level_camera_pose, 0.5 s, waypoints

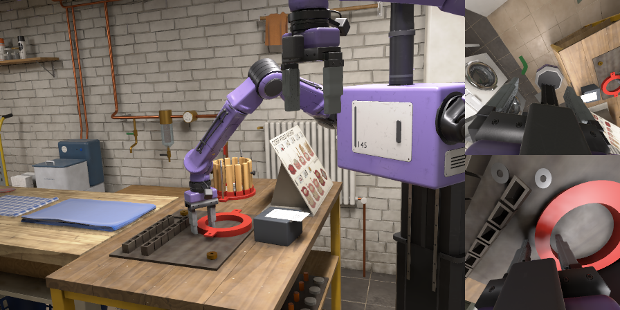R -120 469 1266, 0 100 -1, 86 0 51, 52. L 131 58 720, 0 100 0, -49 0 87, 94. Base. Camera 494, -1 19 98, 100 6 0
R470617567500600499586500551052 L533515430500600500451500587094 B500500500

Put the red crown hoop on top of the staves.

R470617567500600499586500551000
